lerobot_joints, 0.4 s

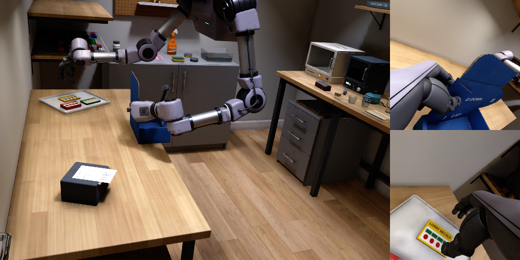R joints 32 8 54 -28 -68 59, 610 -437 920, -5 -5 -100, 54 -84 1, 65, tips 15 7 124, 24 87 126, 5 86 126, -11 40 66, -27 38 59. L joints -18 11 96 -94 55 168, 353 77 971, -13 -92 -37, -99 11 6, 2, tips 14 -41 123, 21 -58 125, 5 -58 124, -12 -43 56, -28 -40 50. Torso joints 661. Base. Camera 652 1407 1485, -36 -84 -40, -93 34 11
{"right_j1.pos": 31.8, "right_j2.pos": 7.5, "right_j3.pos": 53.9, "right_j4.pos": -28.0, "right_j5.pos": -67.7, "right_j6.pos": 59.4, "right_grip.pos": 67, "right_thumb_x.pos": 14.9, "right_thumb_y.pos": 6.9, "right_thumb_z.pos": 124.4, "right_index_x.pos": 24.1, "right_index_y.pos": 86.8, "right_index_z.pos": 125.6, "right_middle_x.pos": 5.0, "right_middle_y.pos": 86.4, "right_middle_z.pos": 125.5, "right_ring_x.pos": -11.3, "right_ring_y.pos": 40.2, "right_ring_z.pos": 66.4, "right_little_x.pos": -27.1, "right_little_y.pos": 37.7, "right_little_z.pos": 59.0, "left_j1.pos": -18.2, "left_j2.pos": 11.3, "left_j3.pos": 95.6, "left_j4.pos": -93.9, "left_j5.pos": 55.2, "left_j6.pos": 167.5, "left_grip.pos": 2, "left_thumb_x.pos": 14.2, "left_thumb_y.pos": -40.6, "left_thumb_z.pos": 122.8, "left_index_x.pos": 21.4, "left_index_y.pos": -57.9, "left_index_z.pos": 124.6, "left_middle_x.pos": 5.0, "left_middle_y.pos": -57.8, "left_middle_z.pos": 124.0, "left_ring_x.pos": -11.8, "left_ring_y.pos": -43.2, "left_ring_z.pos": 55.6, "left_little_x.pos": -27.8, "left_little_y.pos": -40.5, "left_little_z.pos": 50.4, "t1.pos": 661.0, "forward.pos": 0.0, "left.pos": 0.0, "turn_left.pos": 0.0}

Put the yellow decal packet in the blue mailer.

{"right_j1.pos": 32.4, "right_j2.pos": 7.4, "right_j3.pos": 53.0, "right_j4.pos": -27.9, "right_j5.pos": -68.3, "right_j6.pos": 59.3, "right_grip.pos": 68, "right_thumb_x.pos": 14.9, "right_thumb_y.pos": 6.6, "right_thumb_z.pos": 124.4, "right_index_x.pos": 24.0, "right_index_y.pos": 87.0, "right_index_z.pos": 125.6, "right_middle_x.pos": 5.0, "right_middle_y.pos": 86.6, "right_middle_z.pos": 125.6, "right_ring_x.pos": -11.3, "right_ring_y.pos": 40.2, "right_ring_z.pos": 66.5, "right_little_x.pos": -27.1, "right_little_y.pos": 37.7, "right_little_z.pos": 59.0, "left_j1.pos": -18.2, "left_j2.pos": 11.3, "left_j3.pos": 95.5, "left_j4.pos": -93.9, "left_j5.pos": 55.3, "left_j6.pos": 167.6, "left_grip.pos": 0, "left_thumb_x.pos": 16.1, "left_thumb_y.pos": -58.4, "left_thumb_z.pos": 115.9, "left_index_x.pos": 21.4, "left_index_y.pos": -48.9, "left_index_z.pos": 121.6, "left_middle_x.pos": 5.0, "left_middle_y.pos": -46.2, "left_middle_z.pos": 118.1, "left_ring_x.pos": -11.7, "left_ring_y.pos": -43.3, "left_ring_z.pos": 55.5, "left_little_x.pos": -27.8, "left_little_y.pos": -40.5, "left_little_z.pos": 50.3, "t1.pos": 660.9, "forward.pos": -0.1, "left.pos": 0.0, "turn_left.pos": 0.0}
